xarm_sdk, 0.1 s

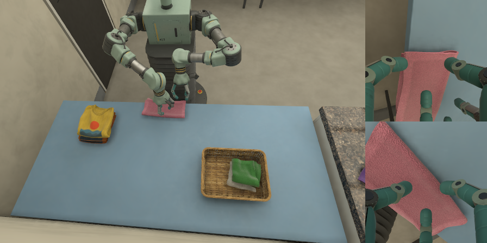R 548 5 884, 2 1 -100, 31 -95 0, 44, tips 0 -30 147, 26 15 146, -26 15 146. L 448 108 877, 46 6 -89, 67 64 39, 57, tips 0 36 147, 32 -18 147, -32 -18 146. Base. Camera 1166 228 1835, -49 -10 -87, -8 99 -7
right.set_servo_cartesian([548.5, 4.7, 884.4, -179.9, -1.5, 18.2])
right.set_gripper_position(262)
right.move_thumb(0.0, -30.0, 146.5)
right.move_index(26.0, 14.6, 146.1)
right.move_middle(-26.1, 14.9, 146.3)
left.set_servo_cartesian([448.0, 108.4, 876.5, 156.4, 14.4, 127.5])
left.set_gripper_position(341)
left.move_thumb(0.0, 36.3, 146.8)
left.move_index(31.7, -18.2, 146.6)
left.move_middle(-31.9, -18.2, 146.4)
base.move(0.0, 0.0, 0.0)

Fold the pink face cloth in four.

right.set_servo_cartesian([553.1, 30.5, 881.6, -179.1, 0.5, 23.9])
right.set_gripper_position(265)
right.move_thumb(0.0, -30.2, 146.6)
right.move_index(25.9, 15.3, 146.0)
right.move_middle(-26.5, 14.9, 146.2)
left.set_servo_cartesian([447.1, 109.1, 872.2, 158.4, 19.1, 138.3])
left.move_thumb(0.0, 35.9, 146.7)
left.move_index(31.7, -18.4, 146.5)
left.move_middle(-32.0, -18.3, 146.3)
base.move(0.2, 0.0, 0.0)
